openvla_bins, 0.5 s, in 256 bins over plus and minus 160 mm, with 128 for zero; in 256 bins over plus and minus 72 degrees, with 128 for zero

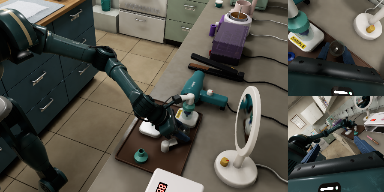R -358 155 577, 66 -42 62, 66 72 -21, 110. L 148 135 966, 71 50 50, 7 65 -75, 41. Camera 767, 3 -75 -66

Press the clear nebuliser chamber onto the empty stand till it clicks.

128 128 128 128 128 128 255 120 112 119 128 132 131 72
